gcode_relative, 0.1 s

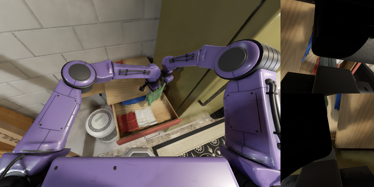R 597 -155 989, 7 -3 -100, 84 54 4, 3. L 536 -63 985, 11 -10 -99, -85 -53 -4, 3. Base. Head 0 54. Camera 123 32 1533, 58 -2 -81, 0 -100 2

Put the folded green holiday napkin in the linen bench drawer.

T1 G91 G1 X1.7 Y-3.5 Z-5.0 A-0.3 B-0.3 C-1.9 S4.2
T2 G91 G1 X6.1 Y-1.0 Z-4.5 A-0.3 B-0.2 C-2.0 S0.0
